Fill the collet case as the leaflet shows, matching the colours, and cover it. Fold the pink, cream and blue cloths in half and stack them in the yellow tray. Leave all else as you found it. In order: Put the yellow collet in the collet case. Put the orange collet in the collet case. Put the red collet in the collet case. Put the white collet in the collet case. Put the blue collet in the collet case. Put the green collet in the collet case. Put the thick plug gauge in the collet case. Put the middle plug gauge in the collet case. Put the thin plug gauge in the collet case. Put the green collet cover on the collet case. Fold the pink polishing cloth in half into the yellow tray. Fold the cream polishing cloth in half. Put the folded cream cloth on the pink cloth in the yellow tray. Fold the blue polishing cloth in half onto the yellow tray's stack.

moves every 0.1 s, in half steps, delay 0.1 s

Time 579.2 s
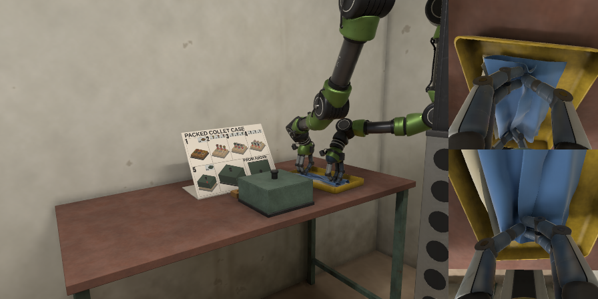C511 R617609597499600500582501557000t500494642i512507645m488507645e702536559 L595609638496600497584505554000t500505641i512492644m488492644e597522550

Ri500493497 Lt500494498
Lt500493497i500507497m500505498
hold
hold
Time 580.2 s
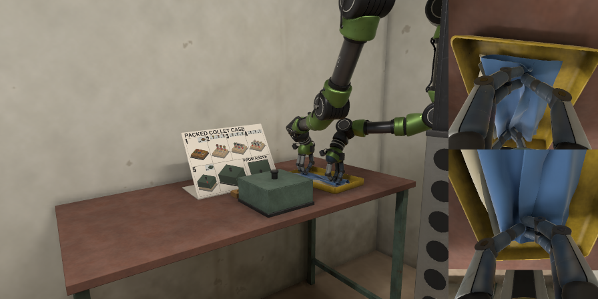C511 R617609597499600500582501557000t500494642i512507645m488507645e702536559 L596608639497600499584503554000t500505642i512492644m488493644e597523550

L504482499t500513504i500491502m500491503
L504486499503500497500t500514503i500488502m500488502
L504488501t500508501i500492501
L502492499501500498500t500505500
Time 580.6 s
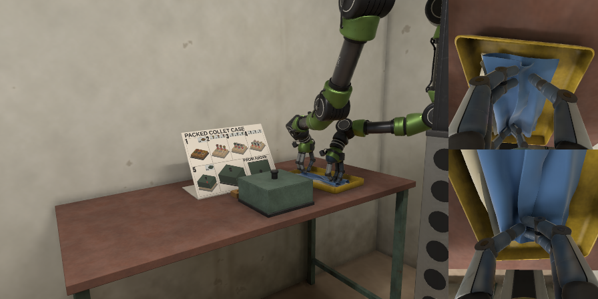C511 R617609597499600500582501557000t500494642i512507645m488507645e702536559 L597606639498600499584502554018t500518646i512483646m488483647e598523549

L502496499501500498500m500498500
hold
hold
L499498498
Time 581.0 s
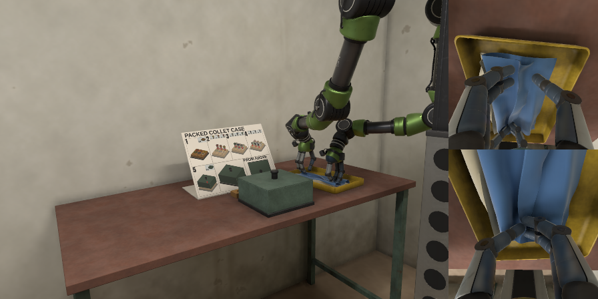C511 R617609597499600500582501557000t500494642i512507645m488507645e702536559 L597605639500600500584500554028t500523646i512478647m488478647e597523548

hold
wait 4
L501502498t500498500i500502500m500501500
L504506499t500499500i500501500
L504510499t500496499i500504499m500504499
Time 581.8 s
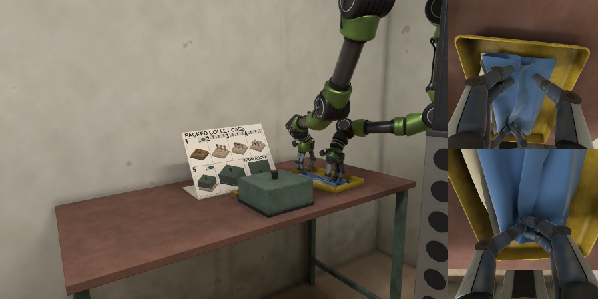C511 R617609597499600500582501557000t500494642i512507645m488507645e702536559 L597605639500600500584500554027t500522646i512479647m488478647e597523548

L504514501501500498500t500499500i500501500m500501500
L502514499t500499500i500501500m500501500
L502514499501500498500
L501510498
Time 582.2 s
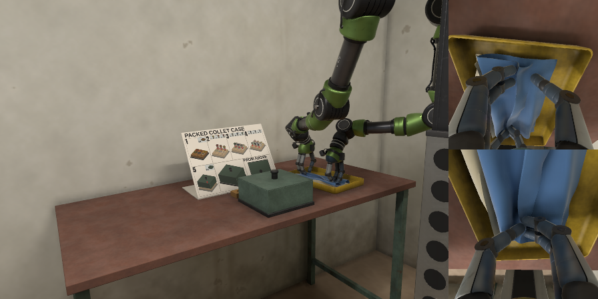C511 R617609597499600500582501557000t500494642i512507645m488507645e702536559 L597608640501600501584499554024t500521645i512480647m488480647e597523550

Li500501500
L499502496t500496499i500503499m500503499
Lt500497500i500504500m500503500
L496500495t500498499i500502499
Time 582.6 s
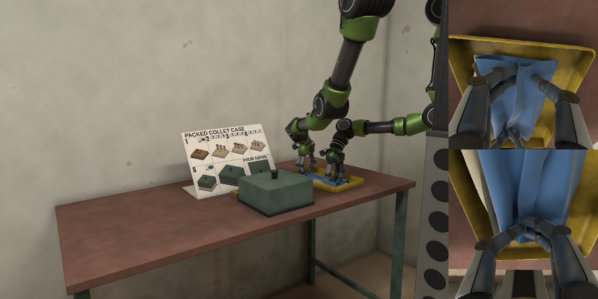C511 R617609597499600500582501557000t500494642i512507645m488507645e702536559 L597609640501600501584499554021t500519645i512482646m488481646e597522550

L496498495t500495499i500504499m500504499
L496498495t500492497i500507498m500507498
L496498495m500506498
L494498495t500495498i500505499
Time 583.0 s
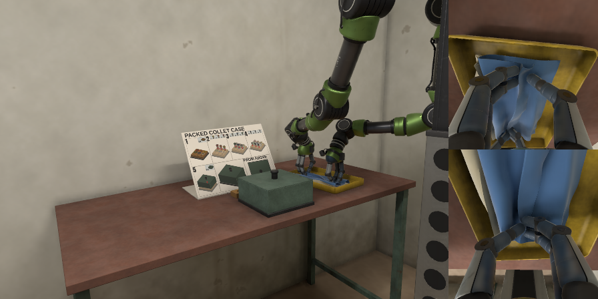C511 R617609597499600500582501557000t500494642i512507645m488507645e702536559 L597609639501600501584499554009t500513643i512487645m488487645e597523550

L494498495t500497499i500503499m500503499
L494498495
L496498495t500498500i500502500m500502500
L496498495
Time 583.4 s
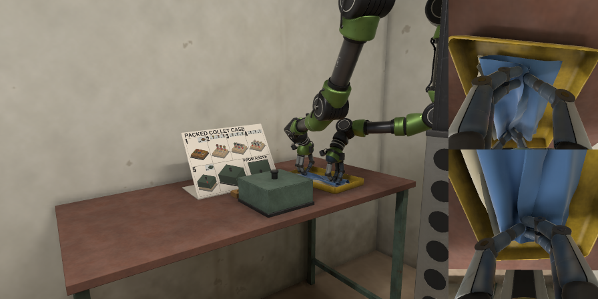C511 R617609597499600500582501557000t500494642i512507645m488507645e702536559 L596609639501600501584499554002t500509642i512490644m488490644e596523549

L496498495
Lt500498500i500502500m500502500
L499498496499500502500
L499500496t500497499i500503499m500503499
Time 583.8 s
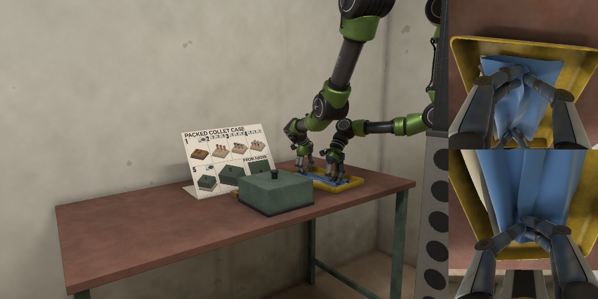C511 R617609597499600500582501557000t500494642i512507645m488507645e702536559 L595609638501600501584499554002t500509643i512491645m488490645e596523549

Lt500497499m500503499
Li500503499
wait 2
R499496498t500507497i500494498m500494498 L501496498t500495499i500504499m500504499
R499494498t500506498m500495498 L499494498t500495498
R499490498i500495498 L499490498t500494498m500505499
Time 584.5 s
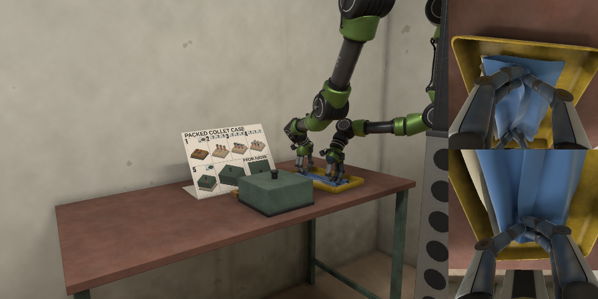C511 R617609597499600500582501557000t500494642i512507645m488507645e702536559 L595609638500600500584500554000t500508643i512493645m488491645e596523549

R499488498 L499488496i500504499m500506498
R501482498i500494498 L497482497
R501478498 L496478495t500494498i500505498
R501474498m500495498 L494474493
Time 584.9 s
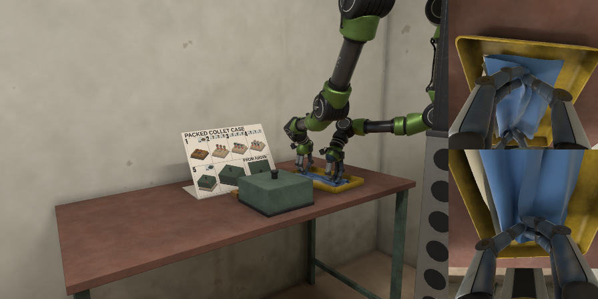C511 R617607597499600500582501557000t500495643i512507645m488507645e702536559 L595607638500600500584500554000t500507643i512493645m488492645e596524548

R501472498 L494470493
R501470498 L494468493m500505498
R502470499 L494468493
R500470500 L494470493
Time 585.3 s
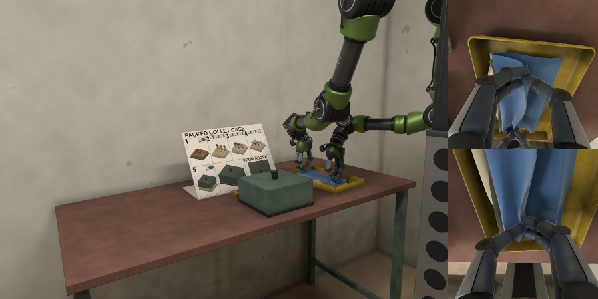C511 R617603597499600500582501557000t500494643i512507645m488507645e702536558 L594603637500600500584500554000t500507643i512493645m488493645e597525546

R500474500 L494474493
R499480498 L494480495
R499486498 L497486497
R499490498
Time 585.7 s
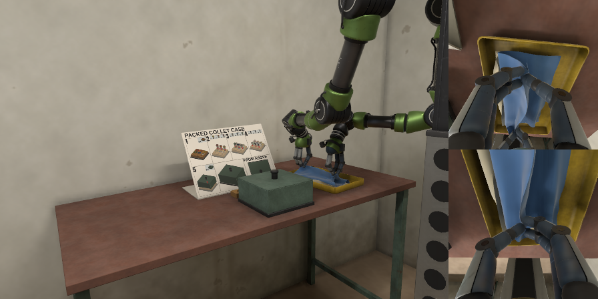C511 R617599597499600500582501557000t500494643i512507645m488507645e703536558 L593599637500600500584500554000t500507643i512493645m488493645e596526544

L499494498
hold
hold
hold
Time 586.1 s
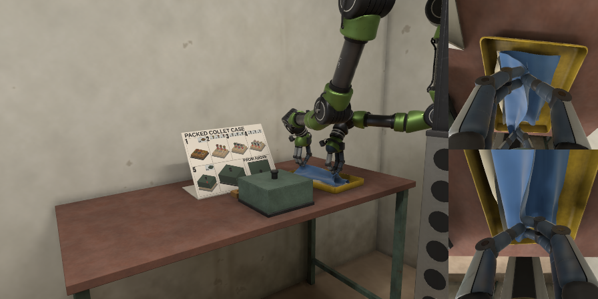C511 R617598597499600500582501557000t500494643i512507645m488507645e703536558 L592598637500600500584500554000t500507643i512493645m488493645e596526544

hold
R504500499 L504498499
R506500498 L506500500
R510500499 L509500503
R513500502 L512500507
R514502504 L515502508
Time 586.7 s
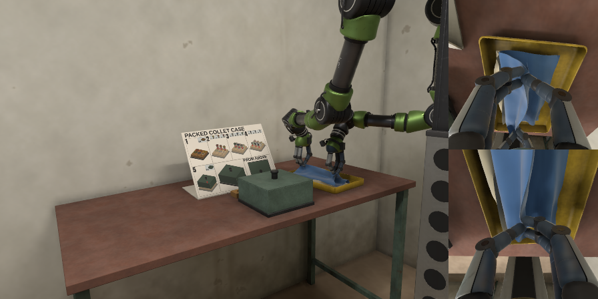C511 R617598598499600500582501557000t500494643i512507645m488507645e703536558 L593598637500600500584500554000t500507643i512493645m488493645e597526544

R514502506 L517502509
R514504506 L519504509
R516504504 L517502509
R513502502 L515502508
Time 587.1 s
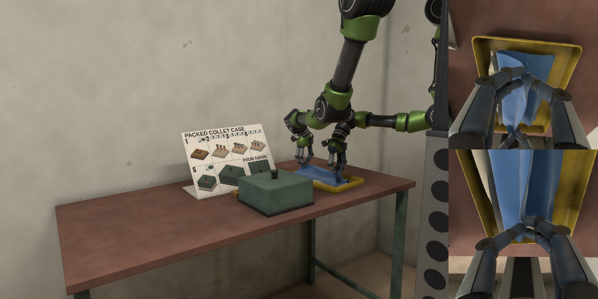C511 R620598599499600500582501557000t500494643i512507645m488507645e704536557 L595598639500600500584500554000t500507643i512493645m488493645e597525546

R511502501 L512500507
R507500502
hold
hold
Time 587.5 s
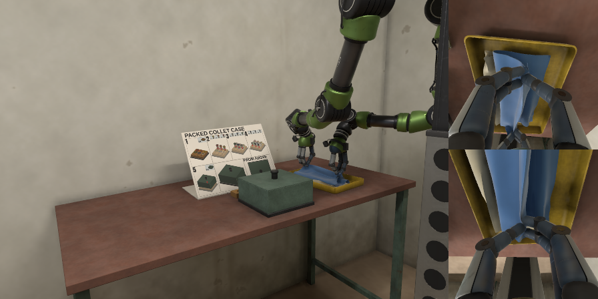C511 R621599599499600500582501557000t500494643i512507645m488507645e705536556 L598599640500600500584500554000t500507643i512493645m488493645e598524547

hold
hold
hold
hold
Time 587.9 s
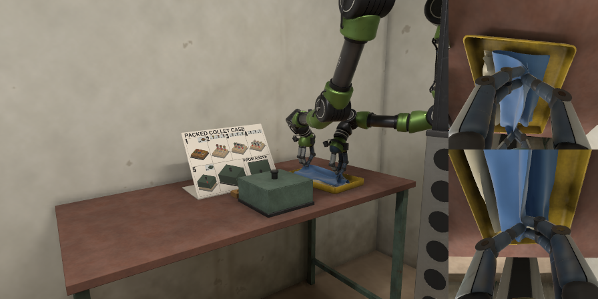C511 R622599600499600500582501557000t500494643i512507645m488507645e705536556 L598599640500600500584500554000t500507643i512493645m488493645e598524547

Rt500505498i500495498 Li500505498
Rt500499500i500501500m500501500 Lt500501500i500499500m500499500
Rt500489502i500509501m500509501 Lt500510502i500491501m500492501
Rt500485502i500513501m500513501 Lt500514502i500487501m500487501
Rt500486502i500512501 Lt500513502
Rm500507501 Li500493501m500493501
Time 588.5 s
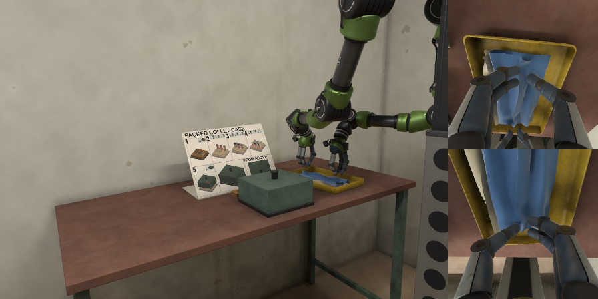C511 R622599600499600500582501557015t500484645i512515646m488516646e705536556 L598599640500600500584500554015t500517645i512484646m488484646e598524547

hold
hold
Rt500494500i500506500m500506500 Lt500506500i500494500m500494500
Rt500487500i500513500m500513500 Lt500513500i500487500m500487500
hold
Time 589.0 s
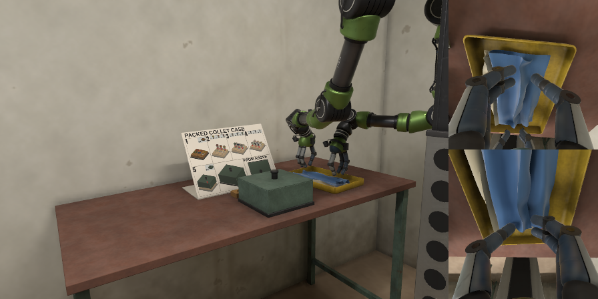C511 R622599600499600500582501557027t500477645i512521646m488521647e705536556 L598599640500600500584500554026t500522645i512479647m488479647e598524547

hold
hold
hold
R501498498t500498500i500503500m500503500 Lt500503500i500497500m500497500
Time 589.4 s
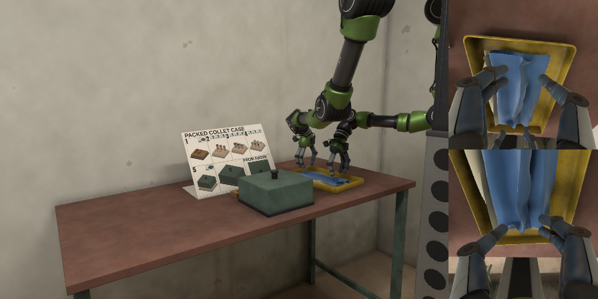C511 R622599600499600500582501557050t500466645i512533647m488533647e705536556 L598599640500600500584500554050t500534645i512467647m488467647e598524547

R501496498t500498500 L499496498
R501490498 L499492498t500502500
R501484498 L499484498
R499476498 L501476498
R501470498 L501468498
